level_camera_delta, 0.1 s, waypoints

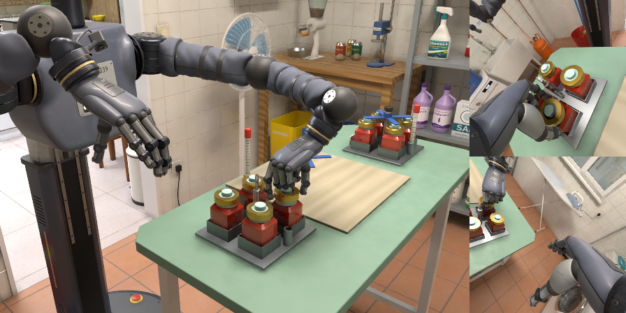R -166 270 625, 0 100 0, 96 0 -28, 96, tips 15 -12 123, 21 106 124, 4 106 125, -13 107 122, -28 104 102. L 110 449 853, 0 100 0, 96 0 29, 42, tips 15 -7 125, 14 -85 125, 6 -44 65, -10 -42 58, -22 -41 53. Base. Camera 557, 0 39 92, 100 1 0

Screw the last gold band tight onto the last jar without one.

R499500500 L501500501500425500499t500499500i500499500m500500508r500501506l500501505 B500500500
